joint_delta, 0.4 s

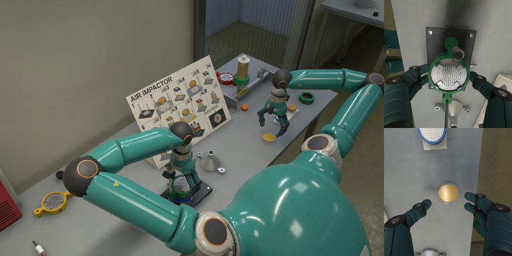R joints 96 112 -58 131 -71 85 36, 366 -345 62, 0 1 -100, -99 -17 0, 64, tips 0 -41 145, 12 39 147, -12 40 146. L joints 141 70 -91 135 -67 77 100, 346 115 79, 0 -1 -100, 98 18 -1, 72, tips 0 48 145, 12 -41 147, -12 -42 147. Torso joints 367. Base. Camera -206 503 957, 58 -45 -68, -61 -79 0

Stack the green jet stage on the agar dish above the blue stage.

R496497498501495496502501t500500500i500500500m500501500 L495496495503489498505485t500486499i500513499m500512499 B500500500
